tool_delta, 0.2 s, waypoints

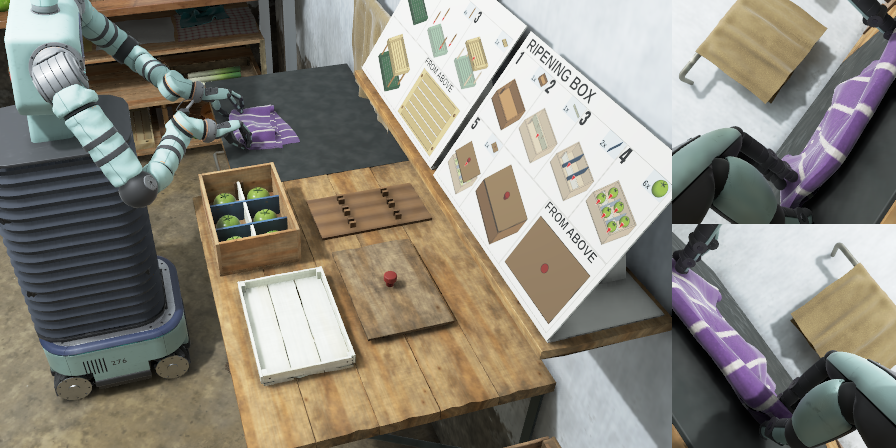R -260 1126 1756, 51 85 14, 75 -52 40, 1, tips 12 27 105, 16 42 105, 5 40 106. L -311 1125 1931, 50 85 15, -85 52 -6, 27, tips 12 -17 104, 17 -56 108, 3 -58 105. Base. Camera 1149, 0 63 78, 100 0 0

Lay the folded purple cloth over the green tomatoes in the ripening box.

R500500500501501500515t497491499i501506502m499508500 L501501502500500500494t505494500i500495500m500501501 B500500500
